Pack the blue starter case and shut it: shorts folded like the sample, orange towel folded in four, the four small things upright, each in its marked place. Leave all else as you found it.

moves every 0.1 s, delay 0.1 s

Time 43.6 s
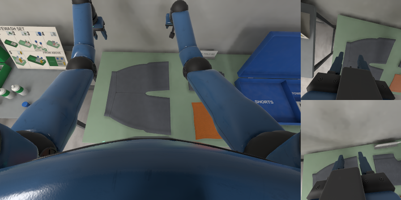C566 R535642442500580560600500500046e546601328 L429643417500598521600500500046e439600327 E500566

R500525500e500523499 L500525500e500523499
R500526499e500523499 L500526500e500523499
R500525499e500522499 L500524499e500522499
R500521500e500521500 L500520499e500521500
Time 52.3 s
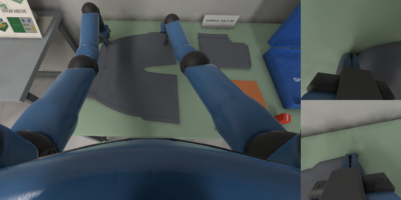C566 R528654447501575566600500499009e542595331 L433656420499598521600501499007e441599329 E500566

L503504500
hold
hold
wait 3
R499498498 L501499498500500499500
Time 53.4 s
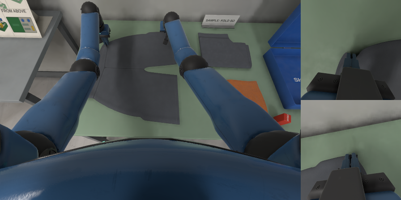C566 R528650444501576565600500499008e543601327 L434653418500598522600500499004e442604325 E500566

R499472479 L500485484505500500500
R499469476 L500485481506500500500
R499470475 L500486481506500500500
R499477475501500500500 L500491481505500500500
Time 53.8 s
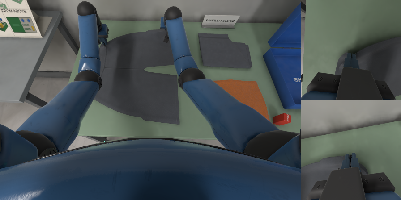C566 R528638436500575566600500500008e543612320 L434646411500595530600500499003e442616317 E500566

R500484475 L499495482504500500500
R500488475 L499497482505500500500
R499488475 L500497482505500500500
R499488475501501500500 L499497482505500500500
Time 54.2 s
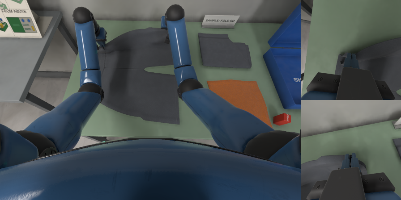C566 R527631424500575566600500500008e543620313 L434644403500593537600500500003e442625308 E500566

R500488476 L499497483505500500500
R500493485 L499498489
hold
hold
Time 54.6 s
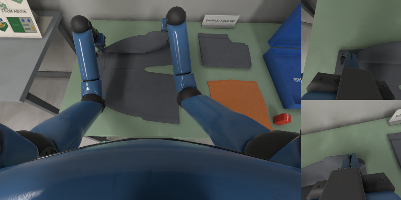C566 R527627416500574567600500499008e543624310 L433643397500591542600501500003e443629304 E500566

hold
hold
hold
hold
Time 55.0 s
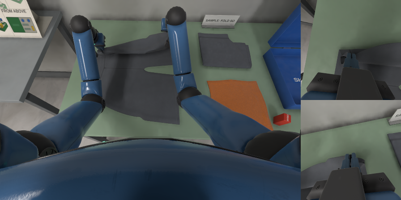C566 R527628416501574567600500499008e543623309 L433643397500591542600501500003e443629303 E500566

R500499500
hold
hold
hold
hold
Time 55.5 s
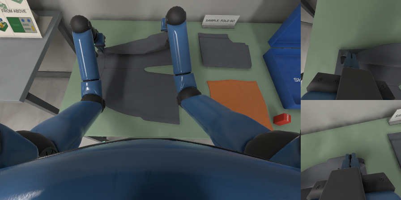C566 R527627417501574567600500499008e543623310 L433643397500591542600501500003e443629303 E500566

R500497499 L500497500
R500491500e500492500 L500492500e500492500
R500483500e500483500 L500484500e500484499
R500477499e500479500 L500477499e500479500
R500475499e500479501 L500474499e500479501
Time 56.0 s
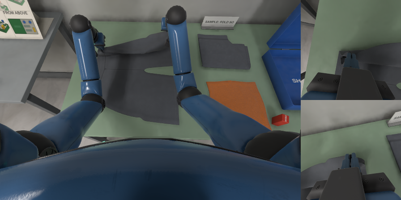C566 R527627417501574567600500499008e543622310 L433643397500591542600501500003e443627304 E500566

R500477499e500480501 L500477499e500480501
R500481500e500481500 L500481500e500481499
R500481500e500481499 L500481500e500481499
R500480500e500480500 L500480500e500480500
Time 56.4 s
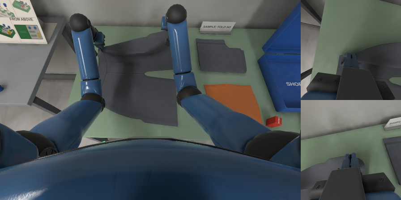C566 R527626417501574567600500499008e543622310 L433642397500591542600501500003e443627304 E500566

R500480499e500480500 L500480499e500480499
R500480499e500480499 L500480499e500480499
R500484500e501482498 L500484500e500481498
R500491500e501488498 L500491500e500488498
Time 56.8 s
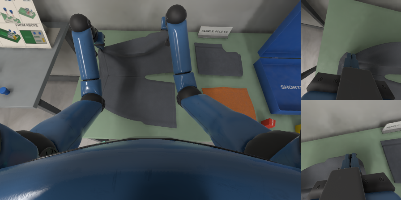C566 R527626417501574567600500499008e543622310 L433642397500591542600501500003e443627304 E500566

hold
hold
hold
hold
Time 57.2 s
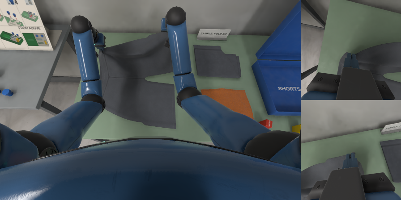C566 R527627416501574567600500499003e543623310 L433643397500591542600501500003e443629303 E500566

hold
hold
hold
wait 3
B498499500
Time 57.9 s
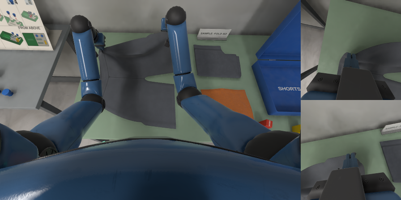C566 R527627417501574567600500499003e543623310 L433643397500591542600501500003e443629303 E500566

B488499500
R501499499 B472500500
B458501500
B451500500
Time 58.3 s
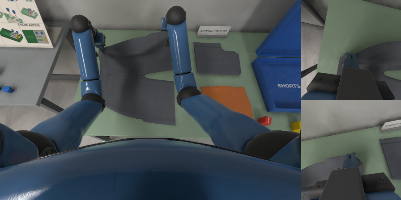C566 R527628416501575566600500499003e543623307 L433644396500591541600501500003e442628301 E500566

B452500500
B461500500
B477500500
hold
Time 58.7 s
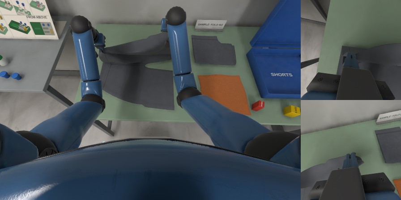C565 R527626418501574568600500499003e543624312 L433642398500590543600501500003e443629306 E500566

hold
hold
L500500500
hold
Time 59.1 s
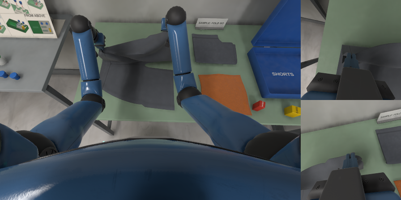C566 R527628416501575567600500499003e543623308 L433644397500591541600501500003e443629302 E500566

hold
hold
hold
hold
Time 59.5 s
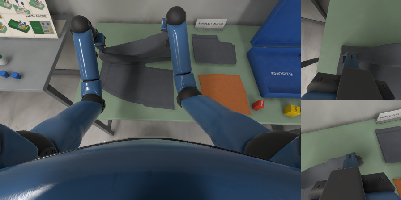C566 R527627417501574567600500499003e543623310 L433643397500591542600501500003e443629304 E500566

hold
hold
hold
hold
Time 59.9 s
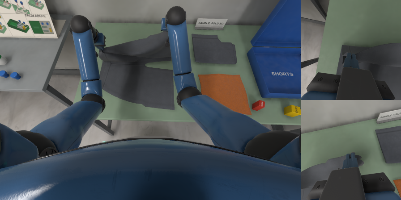C566 R527627417501574567600500499003e543623310 L433643397500591542600501500003e443629304 E500566

hold
hold
hold
hold
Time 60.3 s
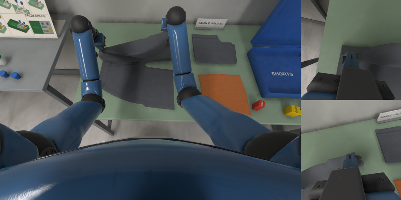C566 R527627416501574567600500499003e543623309 L433643397500591542600501500003e443629303 E500566

hold
hold
hold
hold
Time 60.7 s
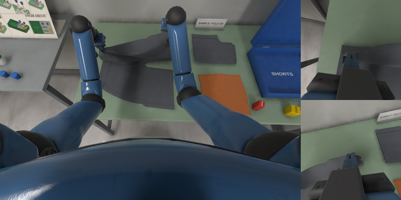C566 R527627417501574567600500499003e543623310 L433643397500591542600501500003e443629303 E500566

hold
hold
hold
R500498497 L500499499
R500492487 L500497495502500500500
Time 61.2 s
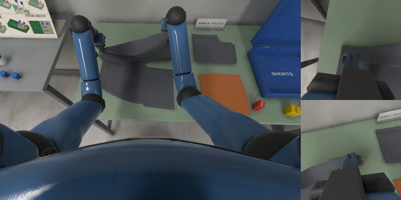C566 R527627416501574567600500499003e543623309 L433643397500591542600501500003e443629303 E500566

R499485476 L500495491504500500500
R499481471501500500500 L499493489505500500500
R500481471 L499493489505500500500
R499481471 L499494490504500499500
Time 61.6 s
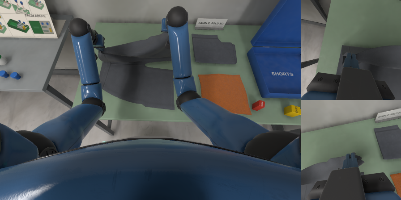C566 R527621406500574568600500499003e543627305 L433641394500588547600501500003e443632298 E500566

R499483471501499499500 L500496490504500499500
R499492467 L500500487505500500500
R499501462500500500500 L499504482505500500500
R499504460 L499506480505500500500
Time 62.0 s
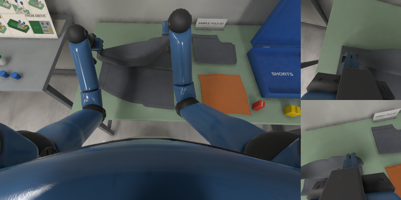C566 R527616392500573568600500500003e543632298 L433640388500585553600500500003e443637290 E500566

R499505460501500500500 L499506480506500500500
R499506461 L499506481505500500500
R499507461 L500507481505500500500
R500513463 L500509482504500500500
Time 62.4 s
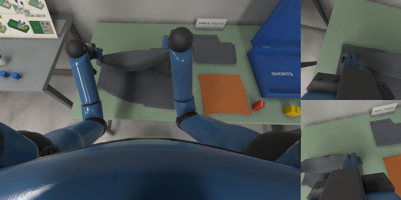C566 R527618375500572569600500500003e544639286 L433643380500580560600500500003e444643278 E500566

R499519465 L499512483503500500500
R499522466 L499513483503500500500
R499522467 L499512483503500500500
R500522467 L500512483503500500500
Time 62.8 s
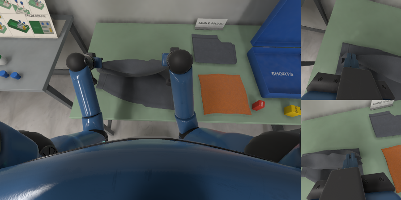C566 R526627359500572569600500500003e549645268 L433649372500577564600500500003e446646266 E500566

R500523467 L500513483503500500500
R499525471 L499514485503500500500
R499528475 L499514488
R499530477 L500514490501500500500
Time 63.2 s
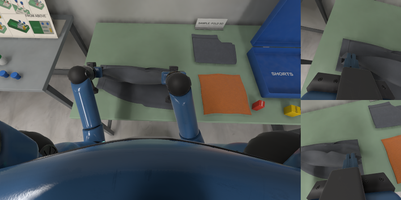C566 R526638346500572569600500500003e557648251 L432655365500574568600500500003e448648255 E500566

R500530478 L500515490502500500500
R499529478500500500500 L499515489
R499529479 L499514489501500500500
R500527483 L500513492
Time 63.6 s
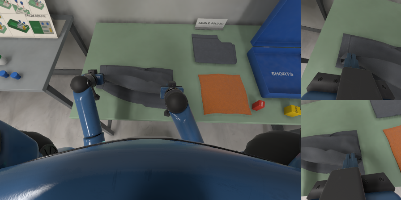C566 R526651336501572569600500499003e567647236 L432661361500572569600500499003e450648247 E500566

R500525488 L500513494
R500524491 L500512495
R500524492 L500512495
R500524492 L500511495
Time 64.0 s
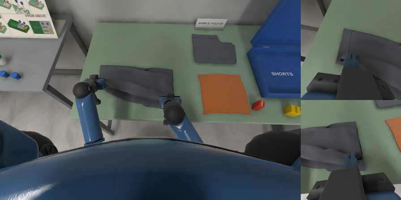C566 R526663330501572569600500499003e573645229 L432667358500572569600500500003e451648243 E500566

R500522492 L500510495
R500513494 L499506497
R500504498
L500501500
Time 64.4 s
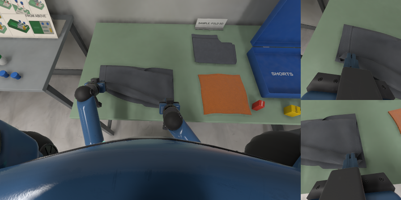C566 R526670328500572569600500500003e576643227 L432670356500572569600500500003e452648241 E500566

hold
hold
L500499499
hold
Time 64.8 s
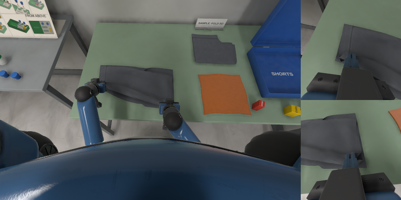C566 R526670328500572569600500500003e576644227 L432671356500572569600500500003e452648240 E500566

R499500500
hold
hold
hold
hold
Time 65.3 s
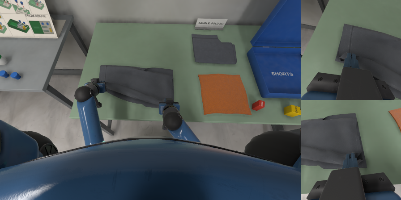C566 R526670328500572569600500500003e576644227 L432671356500572569600500500003e452648240 E500566

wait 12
R500485510504500500500 L500491506504500500500
R500470520507500500500 L500482512508500500500
R500465523508500500500 L500480514508500500500
R500466523509500500500 L500480513508500500500
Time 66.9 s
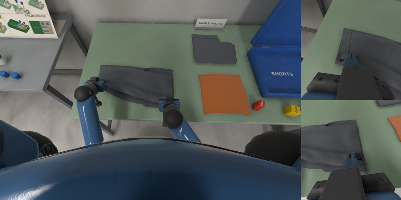C566 R526662334500567574600500500003e572645230 L432666359500567574600500500003e451648242 E500566

R501466523509500500500 L500479513509500500500
R501465523508500500500 L500479514509500500500
R500468526508500500500 L501481515509500500500
R500470529509500500500 L501484517509500500500
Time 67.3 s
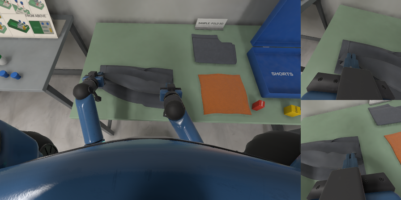C566 R526647344500557582600500500003e565647237 L432657366500557582600500500003e451648244 E500566

R501471530509501500500 L500485518508500500500
R501471530509501500500 L500485517508500500500
R501471530509500499500 L501485517509500500500
R501472530508500499500 L501485517509500500500
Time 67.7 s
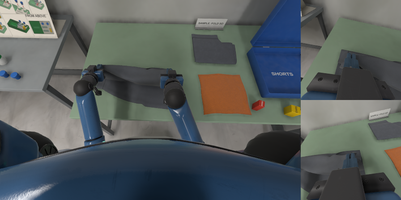C566 R526634358501546589600500499003e559648247 L432650373500546589600500500003e450648247 E500566

R501471529509500500500 L501484517509500500500
R501472530509500500500 L500485517508500500500
R500478532508500500500 L500489518508500499500
R501485534508500500500 L501493519508500499500
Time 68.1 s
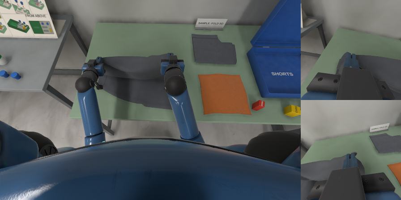C566 R526622371501534594600500499003e553647258 L433644381500534594600500500003e449648252 E500566

R501488535508500500500 L501494520508500500500
R501488535508500500500 L501494520508500500500
R501489535508500500500 L501494520508500500500
R501489534509500500500 L500494520508500500500
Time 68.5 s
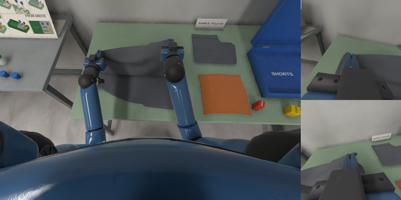C566 R526616387501523597600500499003e550646268 L433641390500522598600500500003e448648258 E500566

R501488534509500500500 L500495519508500500500
R500489532507500500500 L500495517508500500500
R500493519504500500500 L500496510
R500497505 L500498503
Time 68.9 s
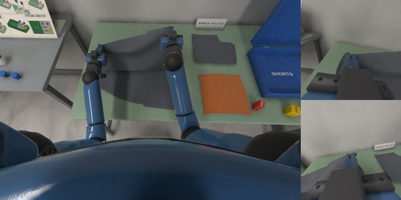C566 R526612402501512599600500499003e548643277 L433639398500511599600500500003e447647263 E500566

R500499499
hold
hold
hold
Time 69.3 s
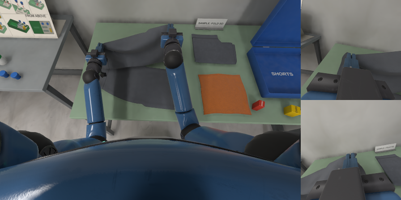C566 R526612402501511599600500499003e548643277 L433639399500511599600500500003e447647263 E500566

hold
R500500500501500500500 L499500500
L499499500501500500500
L500499500
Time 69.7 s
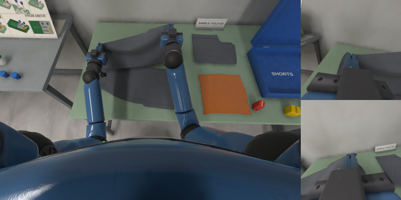C566 R526612402501510599600500499003e548643277 L433639399500511599600500500003e447647263 E500566

hold
hold
hold
hold
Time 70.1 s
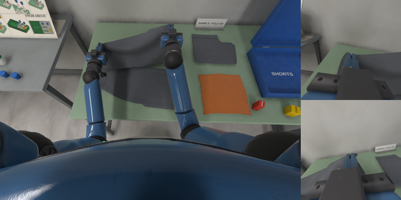C566 R526612402501510599600500499003e548643277 L433639399500510599600500500003e447647263 E500566

hold
hold
hold
hold
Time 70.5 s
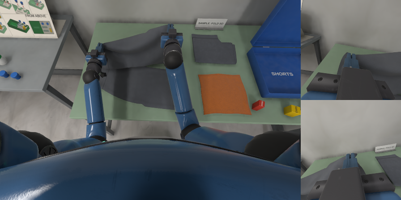C566 R526612402501510599600500499003e548643277 L433639399500510599600500500003e447647263 E500566

hold
hold
hold
hold
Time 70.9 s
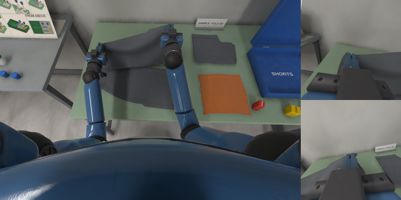C566 R526612402501510599600500499003e548643277 L433639399500510599600500500003e447647263 E500566

hold
hold
hold
hold
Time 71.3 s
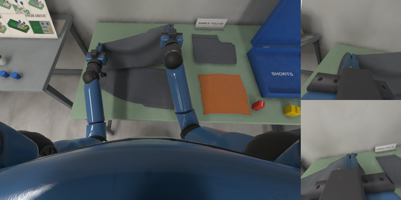C566 R526612402501510599600500499003e548643277 L433639399500510599600500500003e447647263 E500566

hold
hold
hold
hold
hold
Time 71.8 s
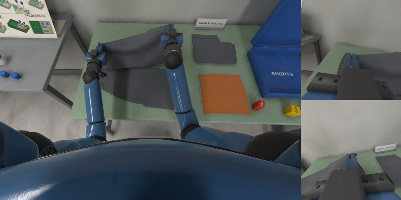C566 R526612402501510599600500499003e548643277 L433639399500510599600500500003e447647263 E500566

hold
hold
hold
R501504485 L499501490
R501508470 L497503480
